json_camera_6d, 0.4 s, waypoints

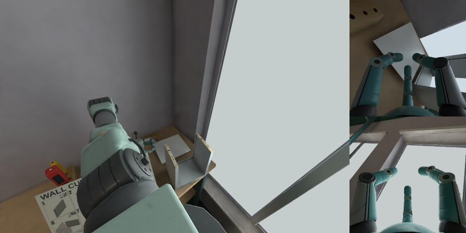R 481 609 275, 66 66 37, 7 -54 84, 50, tips 0 -33 147, 29 17 147, -28 16 147. L -155 198 828, 74 8 67, 40 -86 -33, 24, tips 0 20 147, 17 -10 146, -17 -10 146. Base. Head 57 36. Camera 1548, 0 -81 -59
{"right": {"position": [0.481, 0.609, 0.275], "rotation": [-0.749, 0.524, 0.405, 0.074, -0.542, 0.837], "gripper": 0.050, "thumb": [0.000, -0.033, 0.147], "index": [0.029, 0.017, 0.147], "middle": [-0.028, 0.016, 0.147]}, "left": {"position": [-0.155, 0.198, 0.828], "rotation": [-0.550, -0.507, 0.663, 0.396, -0.858, -0.327], "gripper": 0.024, "thumb": [0.000, 0.020, 0.147], "index": [0.017, -0.010, 0.146], "middle": [-0.017, -0.010, 0.146]}, "base": [0.000, 0.000, 0.000], "head": [0.994, 0.626]}

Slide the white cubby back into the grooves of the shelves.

{"right": {"position": [0.480, 0.609, 0.274], "rotation": [-0.747, 0.526, 0.406, 0.073, -0.543, 0.837], "gripper": 0.050, "thumb": [0.000, -0.033, 0.147], "index": [0.030, 0.017, 0.147], "middle": [-0.029, 0.017, 0.147]}, "left": {"position": [-0.158, 0.269, 0.844], "rotation": [-0.473, -0.521, 0.711, 0.363, -0.850, -0.381], "gripper": 0.024, "thumb": [0.000, 0.020, 0.147], "index": [0.018, -0.010, 0.146], "middle": [-0.018, -0.010, 0.146]}, "base": [0.000, 0.000, -0.001], "head": [0.992, 0.626]}
